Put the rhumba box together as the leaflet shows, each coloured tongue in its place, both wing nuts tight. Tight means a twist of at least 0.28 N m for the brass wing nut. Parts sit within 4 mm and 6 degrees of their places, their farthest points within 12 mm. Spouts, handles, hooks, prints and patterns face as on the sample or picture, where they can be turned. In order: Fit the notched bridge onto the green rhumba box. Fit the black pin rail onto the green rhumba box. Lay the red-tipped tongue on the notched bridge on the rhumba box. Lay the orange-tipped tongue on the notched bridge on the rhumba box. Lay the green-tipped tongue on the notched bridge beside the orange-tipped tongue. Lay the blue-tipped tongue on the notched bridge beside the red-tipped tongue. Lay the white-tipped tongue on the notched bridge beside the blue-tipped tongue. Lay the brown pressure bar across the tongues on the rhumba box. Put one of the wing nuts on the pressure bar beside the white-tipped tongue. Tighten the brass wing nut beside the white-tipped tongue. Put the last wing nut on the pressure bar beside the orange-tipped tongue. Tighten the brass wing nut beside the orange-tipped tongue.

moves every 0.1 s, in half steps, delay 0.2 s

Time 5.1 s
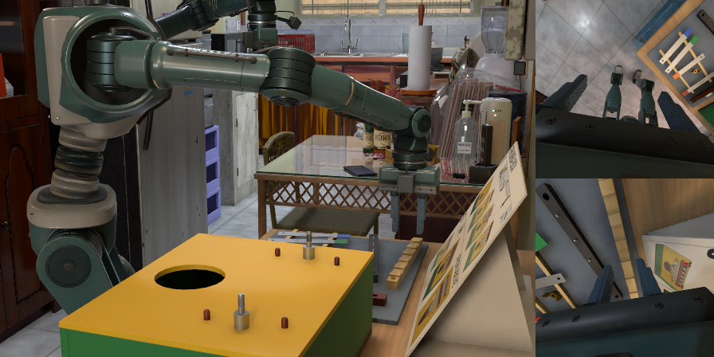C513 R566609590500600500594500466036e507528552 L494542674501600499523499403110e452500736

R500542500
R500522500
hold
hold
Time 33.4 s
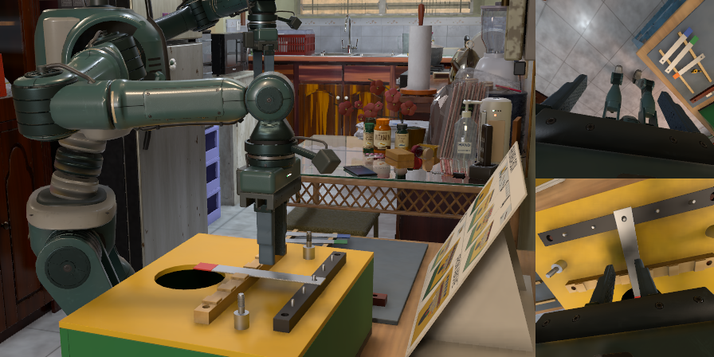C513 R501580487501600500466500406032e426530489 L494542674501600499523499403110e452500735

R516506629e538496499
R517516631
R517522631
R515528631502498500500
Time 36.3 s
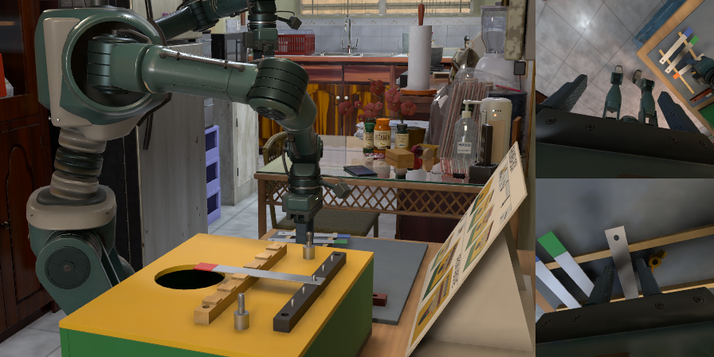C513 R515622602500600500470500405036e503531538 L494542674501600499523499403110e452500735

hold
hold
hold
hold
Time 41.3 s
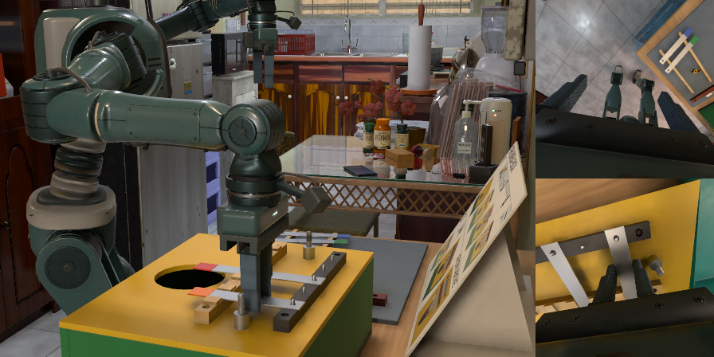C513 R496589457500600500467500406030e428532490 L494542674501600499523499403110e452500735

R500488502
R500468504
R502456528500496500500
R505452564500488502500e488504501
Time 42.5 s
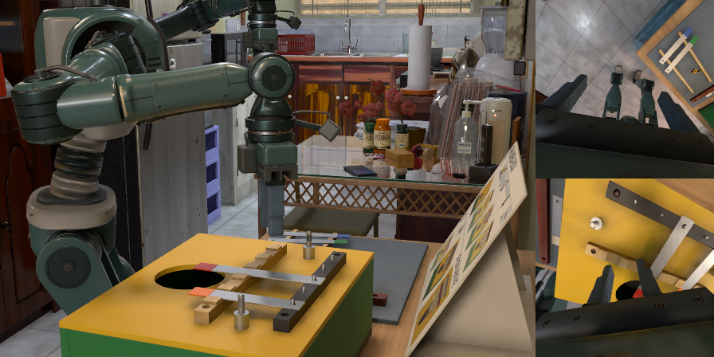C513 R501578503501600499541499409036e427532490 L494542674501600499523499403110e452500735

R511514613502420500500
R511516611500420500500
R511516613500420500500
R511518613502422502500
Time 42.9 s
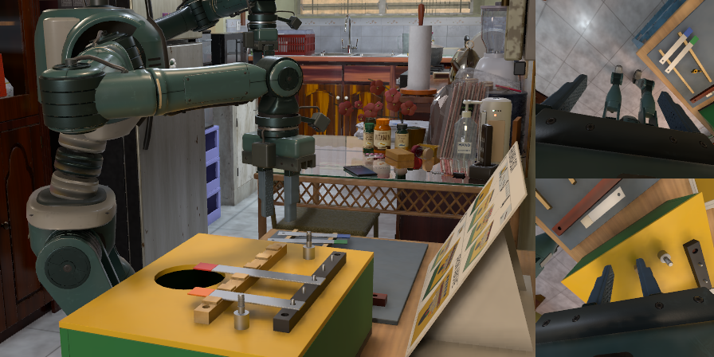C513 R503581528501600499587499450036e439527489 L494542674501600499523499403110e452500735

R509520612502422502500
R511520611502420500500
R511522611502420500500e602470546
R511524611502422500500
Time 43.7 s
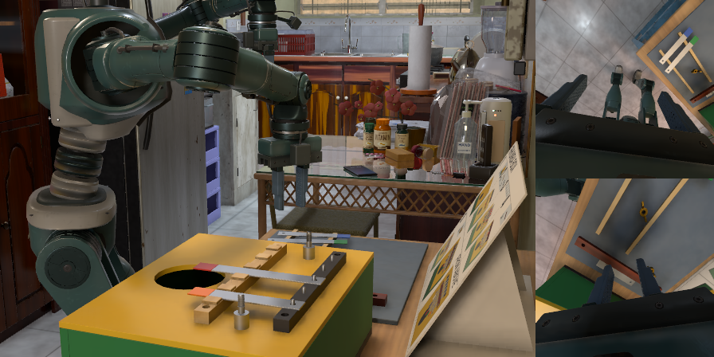C513 R507590574499600500581500559036e478517505 L494542674501600499523499403110e452500735

R511536609502426500500e574504602
R511542613502432500500
R511550609500444498500
R510558602500462498500
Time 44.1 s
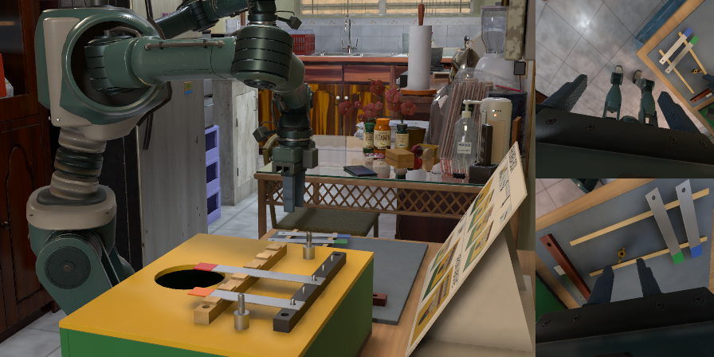C513 R510598599499600500535500594036e497517526 L494542674501600499523499403110e452500735

R508558578502478500500
R506548544502490500500
R505532518
hold
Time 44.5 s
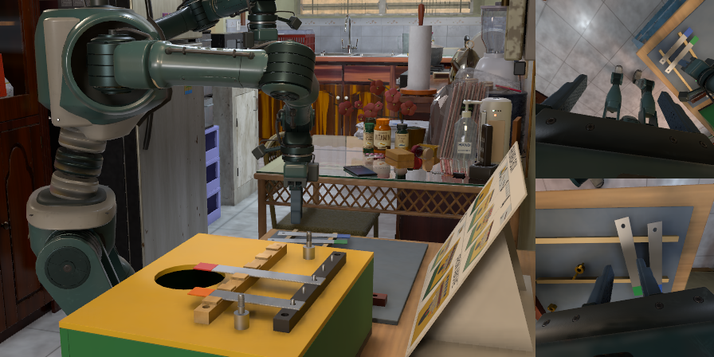C513 R512610618499600500509500600036e507525548 L494542674501600499523499403110e452500735

R502502500
hold
hold
R500520500
R500540500
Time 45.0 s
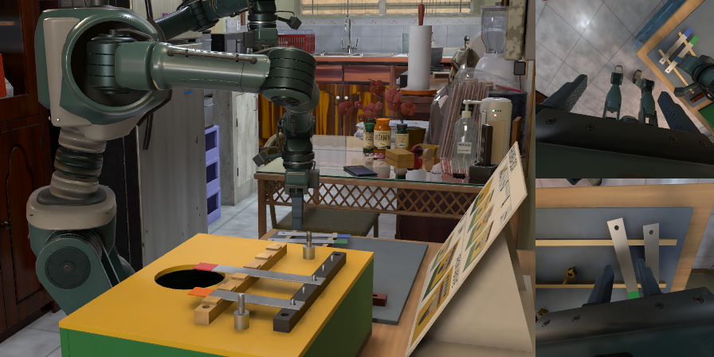C513 R512613620499600500509500600036e507527551 L494542674501600499523499403110e452500735

R500544498
R502536500
R500522500
hold
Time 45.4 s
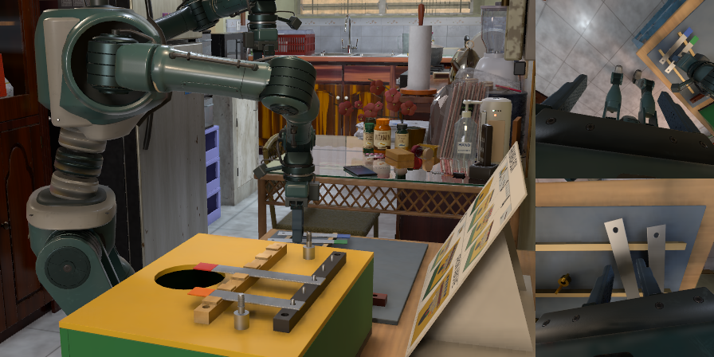C513 R512621620499600500509500600036e507531553 L494542674501600499523499403110e452500735

hold
R500500500500500500479
hold
hold
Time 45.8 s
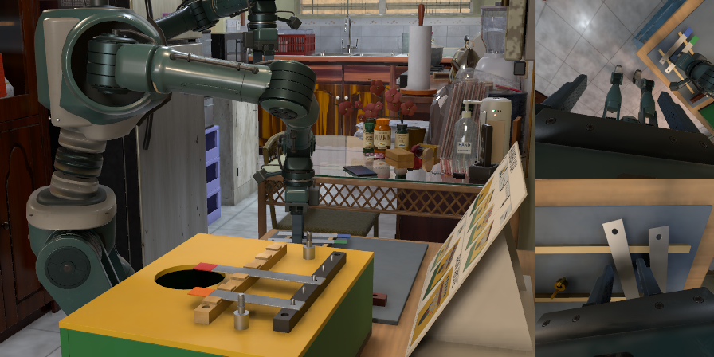C513 R512622620499600501509500600032e507533553 L494542674501600499523499403110e452500735

hold
hold
hold
R500478500
R500456494e501470484
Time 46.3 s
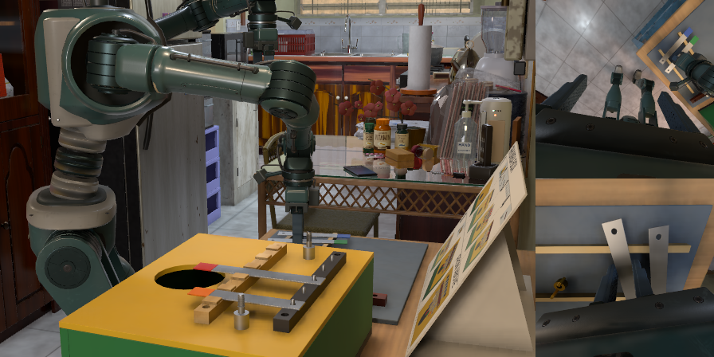C513 R512622620499600500509500600023e507533553 L494542674501600499523499403110e452500735

R497434468500506500500e497452460
R495424438500518500500
R493426412500534500500
R492434396500550500500
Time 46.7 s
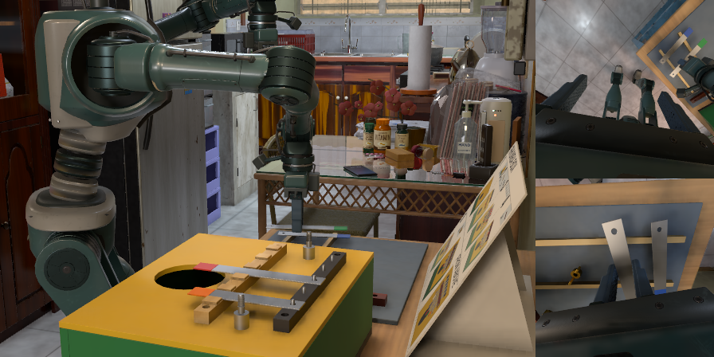C513 R512609613500600501515499599023e506524544 L494542674500600499523499403110e452501735

R489448393498564500500
R490456396498574502500
R492462396500580502500e428484401
R492464396500582500500
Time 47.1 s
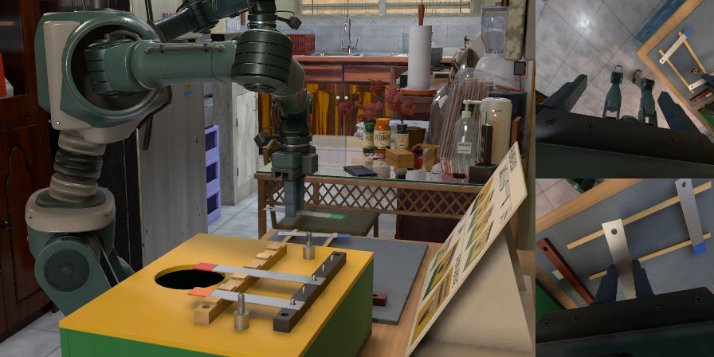C513 R509598593500600501551499586023e497519526 L494542674501600499523499403110e452501735

R490468396498580500500
R490470394498580500500
R492470394498580500500
R492472396498580500500
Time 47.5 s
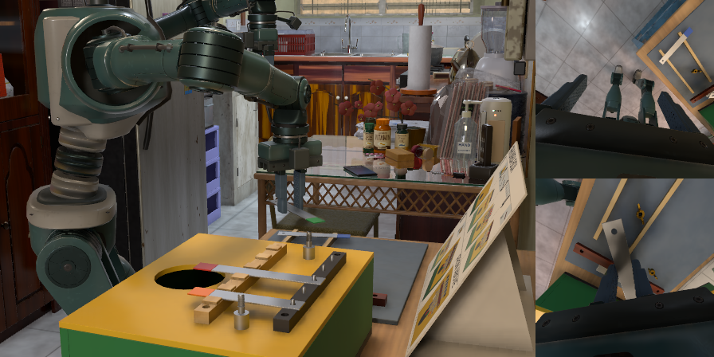C513 R507590567500600501595499532023e474518501 L494542674501600499523499403110e452500736

R492474394498580500500
R492476394500578500500
R492478394500578500500
R492478394498580502500e423530486
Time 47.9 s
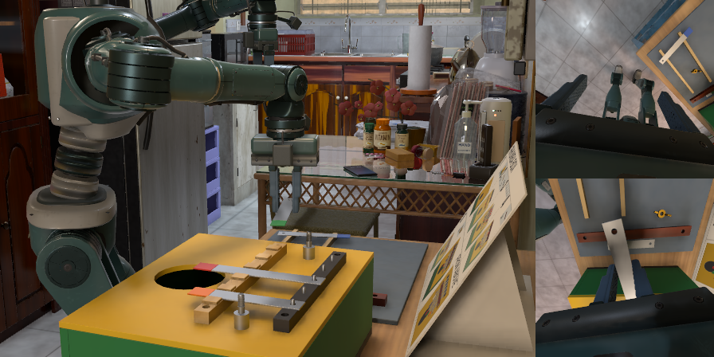C513 R505584547501600501598499479023e457522493 L494542674501600499523499403110e452500736

R492480394498580502500
R492482394498578500500
R492484394498578500500
R491486392500578500500e458518501
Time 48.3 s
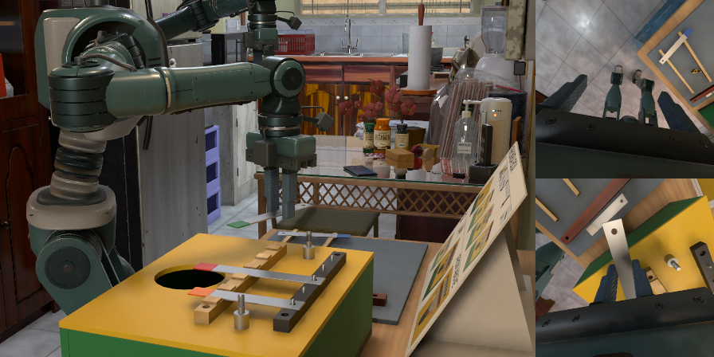C513 R503580523500600500567500426023e438528489 L494542674501600499523499403110e452500735

R491488392500578500500e466518503
R491492392498576500500e474510502
R491496386498572500500e484504501
R491502382498562500500e492504501
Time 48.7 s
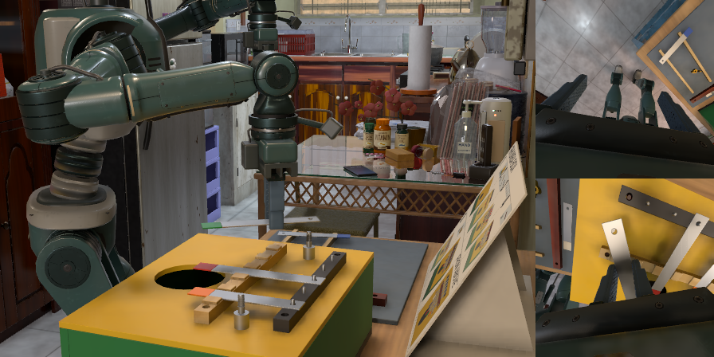C513 R500577496500600500505500400023e426532490 L494541674501600499523499403110e452500735

R491516386498546500500e500502500
R494530400498530500500e506498500
R497536436498514500500e508498499
R500534470
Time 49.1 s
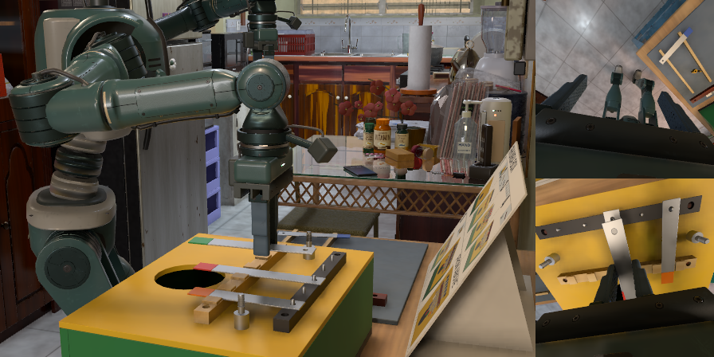C513 R498579474500600501470501405023e425533490 L494542674501600499523499403110e452500735

R501520490
hold
hold
hold
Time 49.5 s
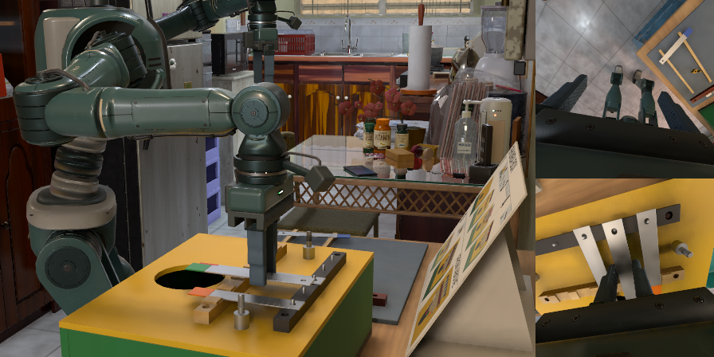C513 R498585468500600500466500406023e426533490 L494542674501600499523499403110e452500735

R500502500
R502506500
R502508500
R500508502
R500508502
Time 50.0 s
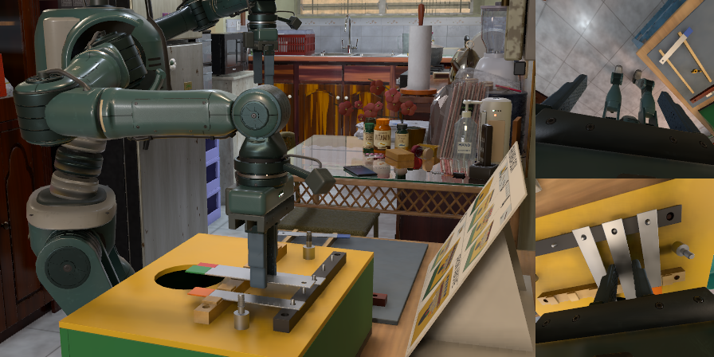C513 R498586468500600500467500406023e426532490 L494542674501600499523499403110e452500735

R500508500
R500510500
R500510500
R500506500
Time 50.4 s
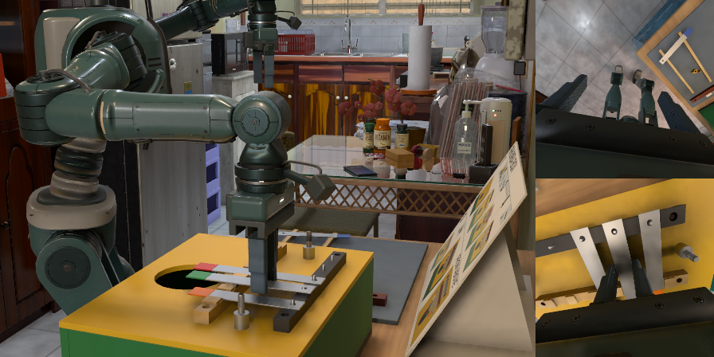C513 R498588468500600500467500406023e426532490 L494542674501600499523499403110e452500735

hold
hold
R500504500500500500510
R500504500500500500508
hold
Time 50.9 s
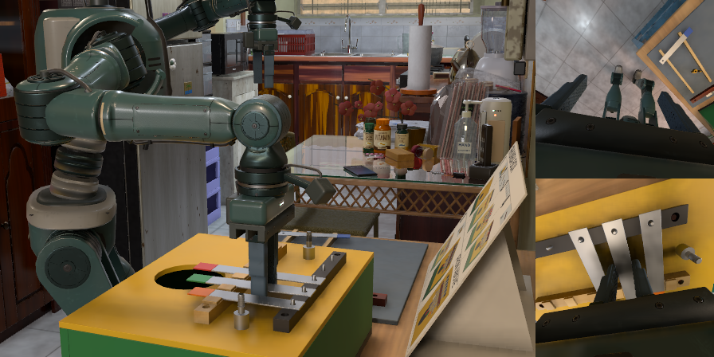C513 R498589468500600500467500406025e426532490 L494542674501600499523499403110e452500735

hold
R500488502
R500468504
R502456526500496500500
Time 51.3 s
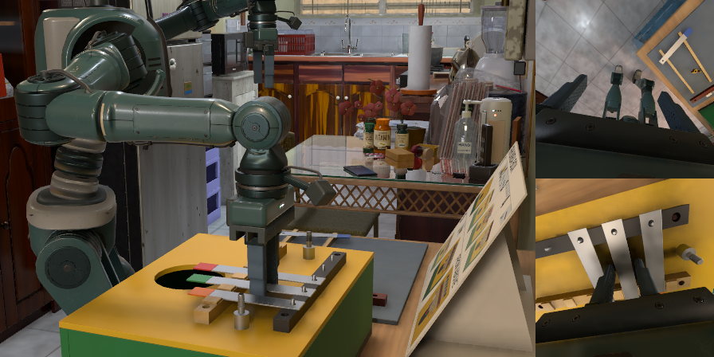C513 R498589468500600500467500406031e426532490 L494542674501600499523499403110e452500735

R507452564500488500500e498502500
R512458597500476500509e500504500
R515474617500460500500e506500500
R516490623500444502500e516496499
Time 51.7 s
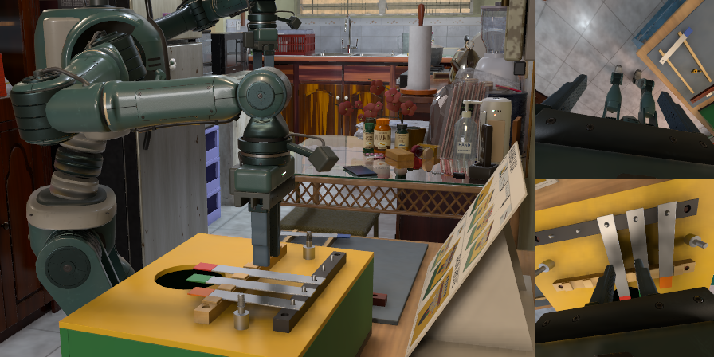C513 R500578481501600499476499403036e425532490 L494542674501600499523499403110e452500735

R516498621502430502500e526492498
R515504617502424500500e536490499
R513508617502422500500e540486499
R513508615502422500500e550478500
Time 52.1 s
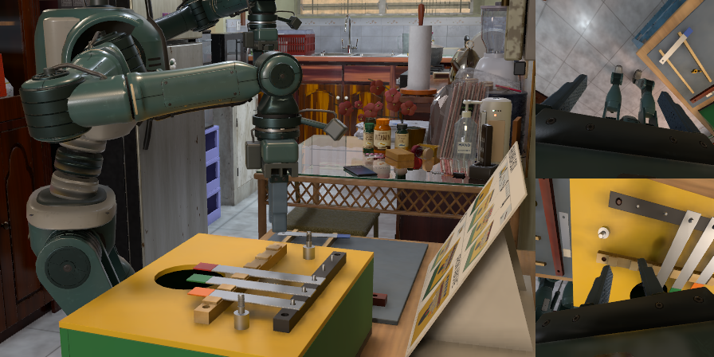C513 R502577504500600499518499402040e429531489 L494542674501600499523499403110e452500735

R515512615502420500500e562474503
R515514615502422500500e573474508
R515516613500422500500
R513516613500422500500
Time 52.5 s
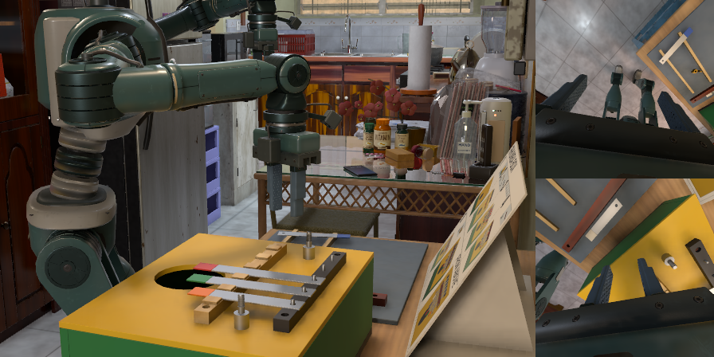C513 R506580533501600500576499435040e445525490 L494542674501600499523499403110e452500735

R513516611502422500500
R513520613502422500500e600470546
R515522611502424500500
R515522611502424500500
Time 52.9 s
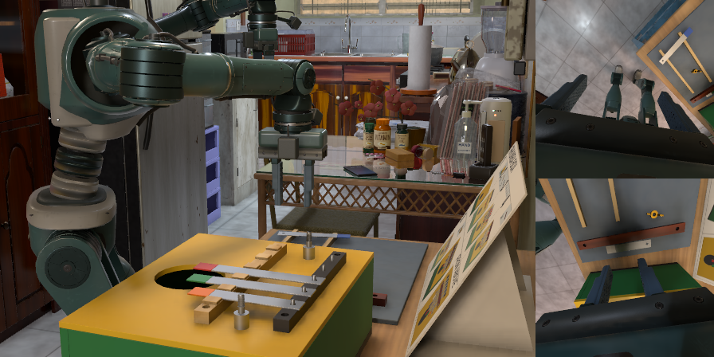C513 R509583555500600500599500483040e460521495 L494542674501600499523499403110e452500735

R513524611500424500500
R515524611500422500500
R515526609502422500500e579494590
R515530609502424500500e570496595
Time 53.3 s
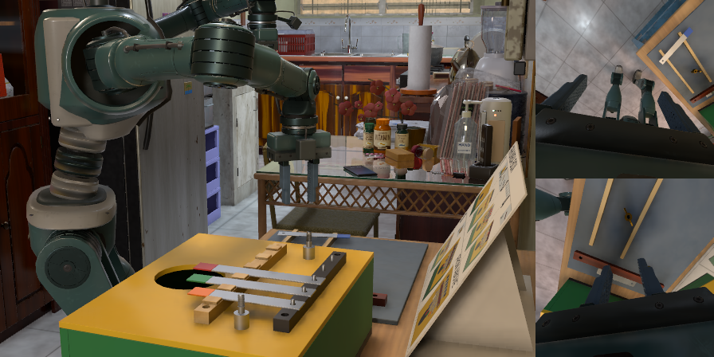C513 R512589579500600500591500542040e483516509 L494542674501600499523499403110e452500735

R515532609502424500500
R515536611500426500500
R515542615502432500500
R513552609502446500500
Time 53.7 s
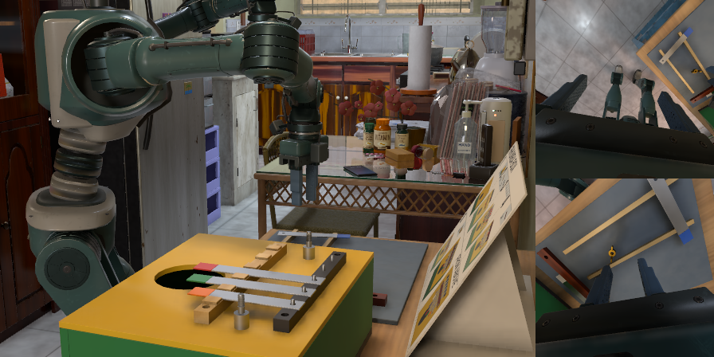C513 R515596604499600500552500586040e500516531 L494542674501600499523499403110e452500735

R514558599502464498500
R512556577502478498500
R508548544500490498500
R503532518
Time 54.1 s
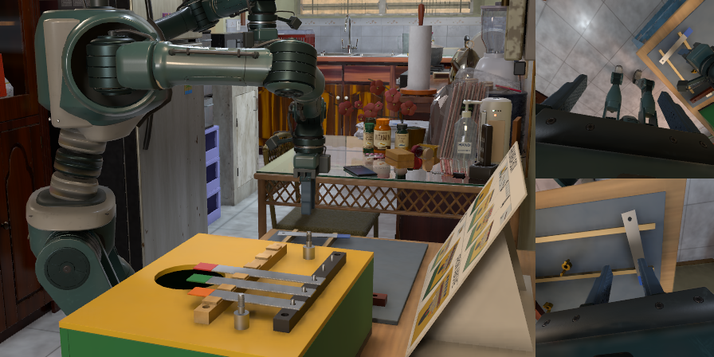C513 R518607627499600500518500598040e508524555 L494542674501600499523499403110e452500735

R502512504
R502502500
hold
hold
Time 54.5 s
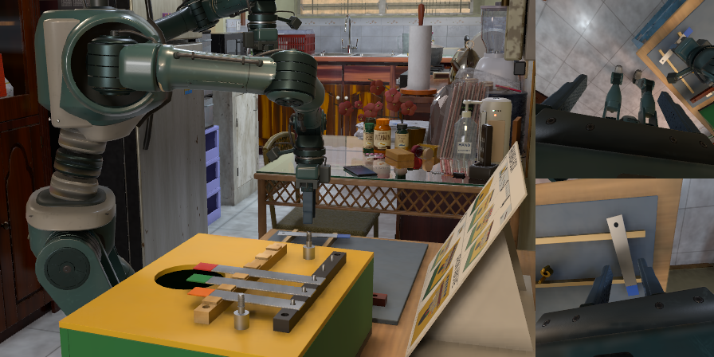C513 R519613631500600500515500599040e509529563 L494542674501600499523499403110e452500735

hold
R500520500
R500540500
R500546500
R500538500
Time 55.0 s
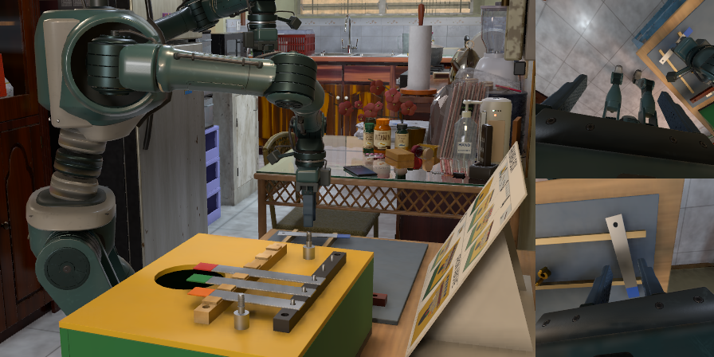C513 R519616631499600500515500599040e509530563 L494542674501600499523499403110e452500735

R500520500502500500500e498506504
hold
R500500500500500500500
R500502500500500500475
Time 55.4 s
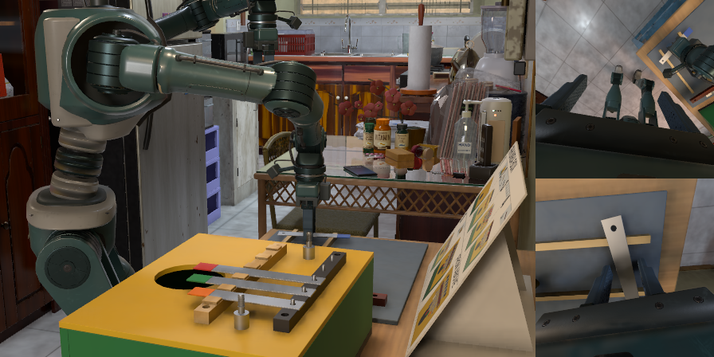C513 R519622631499600501515499599040e508534565 L494541674501600499523499403110e452500735

R500500500
hold
hold
hold
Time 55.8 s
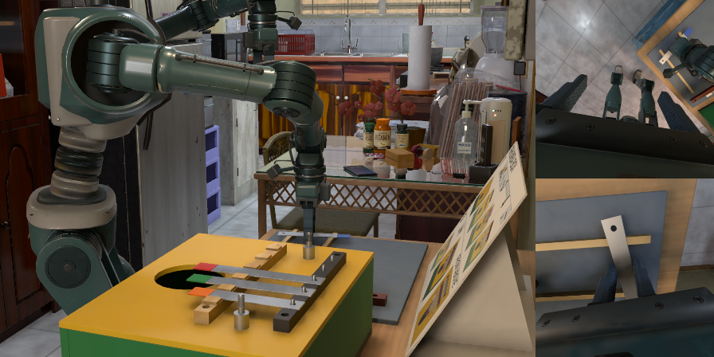C513 R519623631499600501515499599024e508534565 L494542674501600499523499403110e452500736

hold
hold
R500500500500500500490
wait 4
R500478498
R499454492500502500500
R497432466500510500500
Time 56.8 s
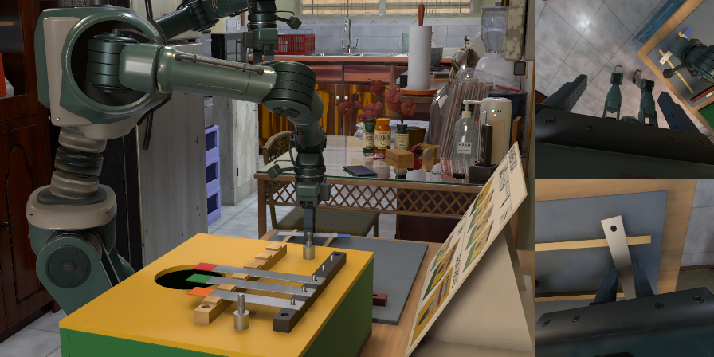C513 R519622631499600501515499599023e508534565 L494542674501600499523499403110e452500735

R495418436500520500500
R493422410500538502500
R490436394498558502500
R489448393498572502500
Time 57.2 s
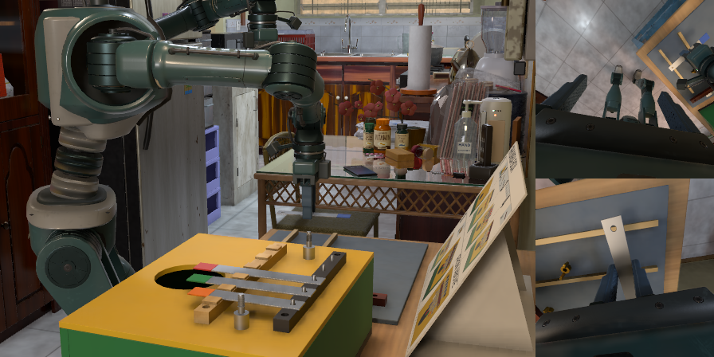C513 R518605618500600501532499595023e507523548 L494542674501600499523499403110e452500736

R490456394498580500500e456470397
R490460396498584500500e448476402
R490462394500586502500e438486405
R490466394500586502500e430490407
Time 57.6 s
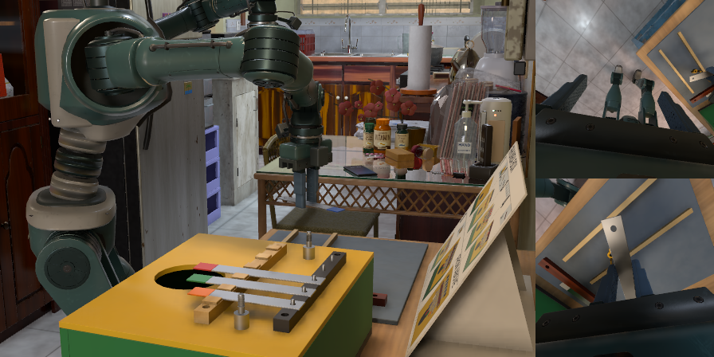C513 R515595598500600501574499568023e500518531 L494542674501600499523499403110e452500735

R490470394498584500500
R490472394498584500500
R490472394498584500500
R489474393498584500500
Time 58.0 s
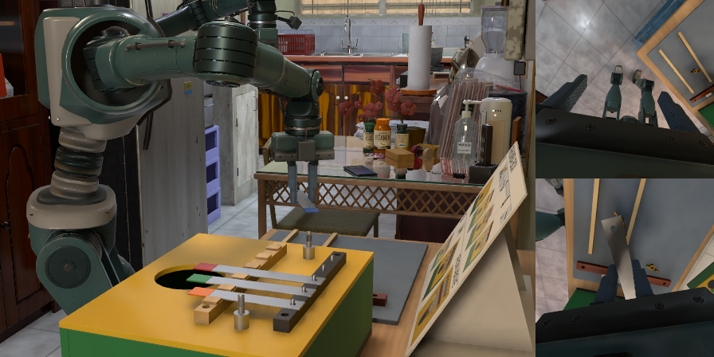C513 R513588574500600501600500509023e484516510 L494542674501600499523499403110e452500735

R491476392500584500500
R491478392500582500500
R492478394498582502500
R491480392498584502500
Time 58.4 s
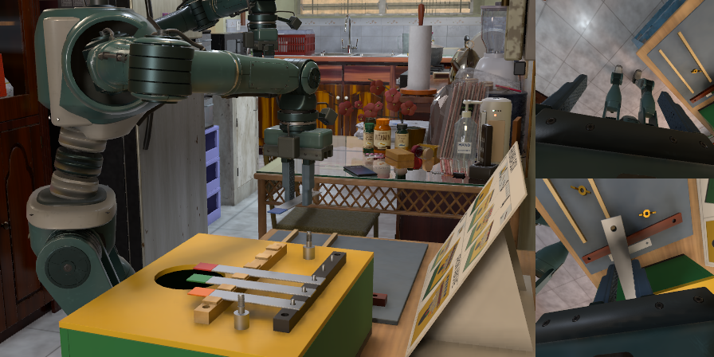C513 R510582551501600501584500446023e463520496 L494542674501600499523499403110e452500736

R489484393498584500500e424528484
R489486391498582500500e431530487
R491490390500580500500e439526493
R491494386500578500500e448518496
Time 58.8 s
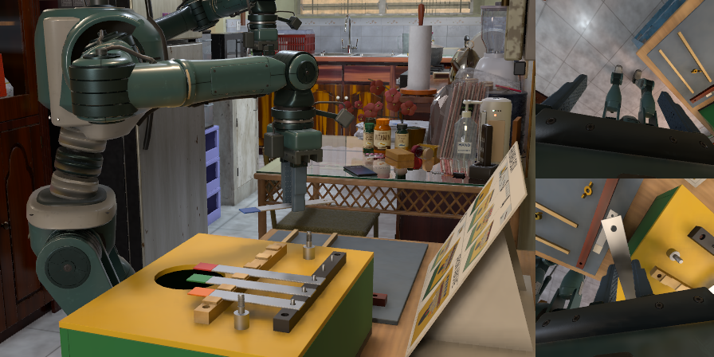C513 R508578524500600500527500404023e441527490 L494542674501600499523499403110e452500735

R489500383498570500500e458518499
R489514385498554500500
R492530396498536500500
R494538430498518500500
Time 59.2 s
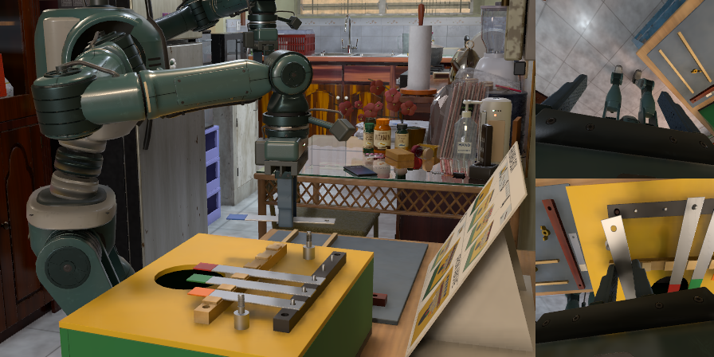C513 R505577501501600500478501402023e433531489 L494542674501600499523499403110e452500735

R497538466
R501522490
hold
hold
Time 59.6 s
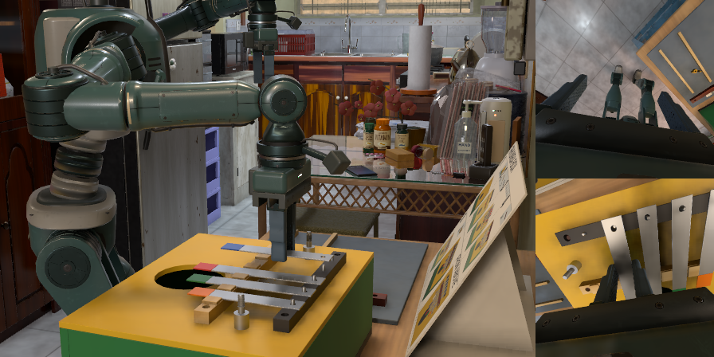C513 R504585488500600500466500406023e429531489 L494542674501600499523499403110e452500735

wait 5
R500502502
R502504502
R502508500
R500508500
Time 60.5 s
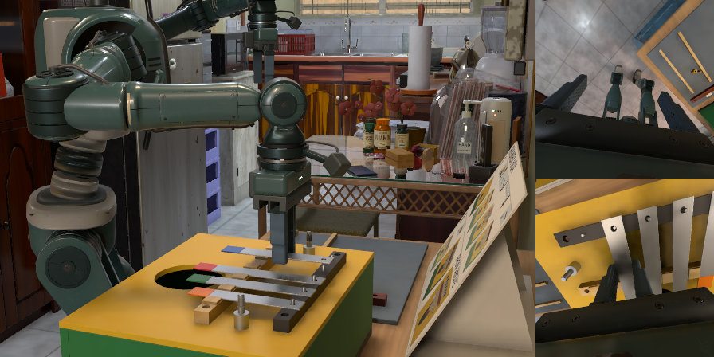C513 R504586489500600500467500406023e429531489 L494542674501600499523499403110e452500735

R498508500
R498508500
R500510500
R502510500
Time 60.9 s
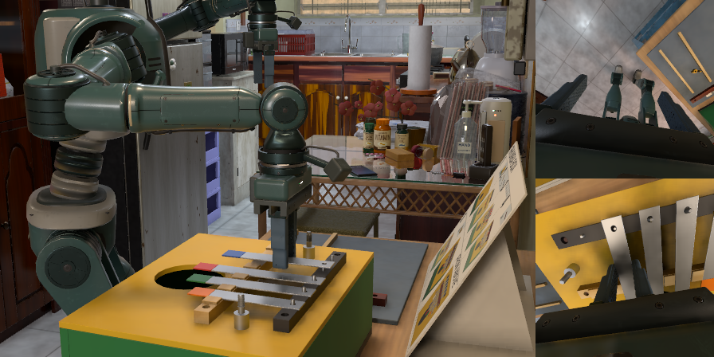C513 R504587489500600500467500406023e429531489 L494542674501600499523499403110e452500735

R500506500
hold
hold
R500502500500500500510
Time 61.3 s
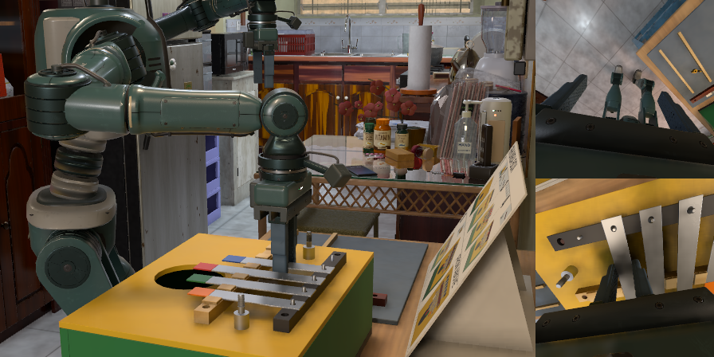C513 R504589489500600500467500406023e430531489 L494542674501600499523499403110e452500735

R500502500500500500508
hold
hold
R500490500e498506500
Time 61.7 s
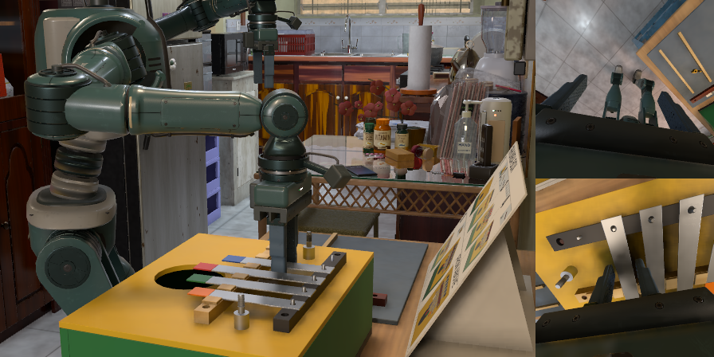C513 R504589489500600500467500406031e430531489 L494542674501600499523499403110e452500735

R500472502e498506500
R501452516e500502500
R503436540e512500501
R508444570500500500477
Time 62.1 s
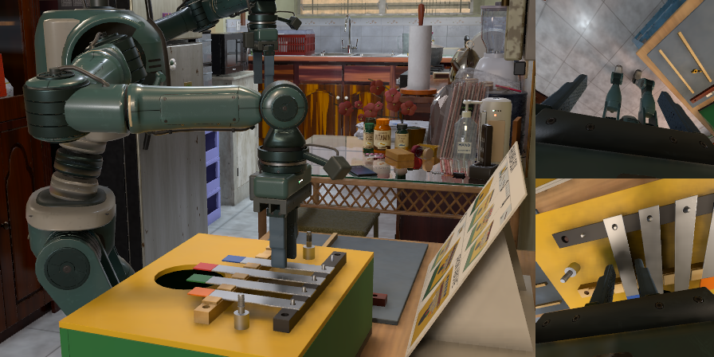C513 R504585489500600500467500406031e429531489 L494542674501600499523499403110e452500735

R510468602
R511496617500498502500
R512518621
R512540619502498500500
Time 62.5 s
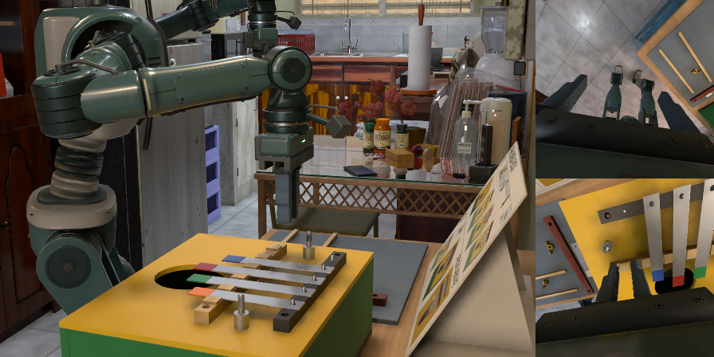C513 R506575507501600499467499406015e433530489 L494542674501600499523499403110e452500735

R511556611502498500500
R510572602
R509586592502498500500
R506594572
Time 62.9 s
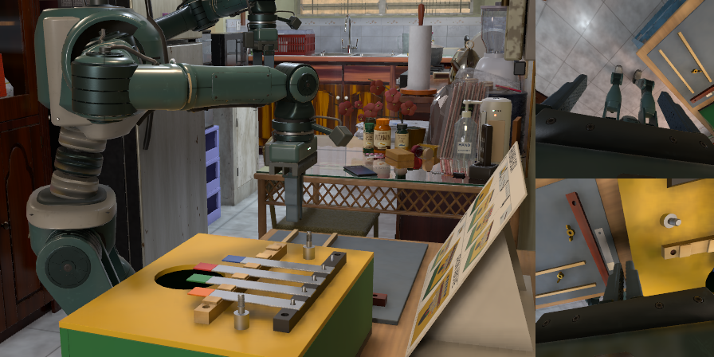C513 R509585532500600499469499405006e445525490 L494542674501600499523499403110e452500735

R504598550
R504586530
R503562514
R500534504
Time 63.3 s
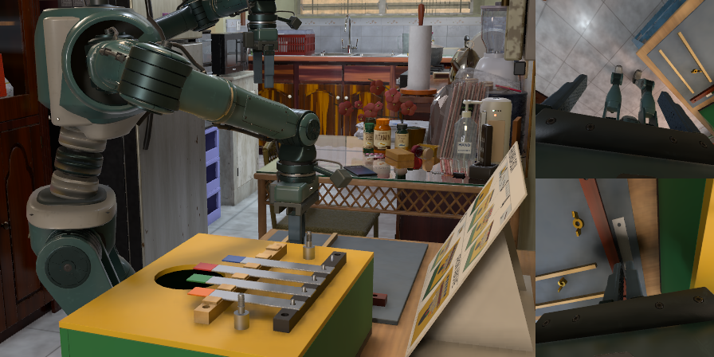C513 R510605547500600500469500405006e461523495 L494542674501600499523499403110e452500735

R498514500
hold
hold
R502498500
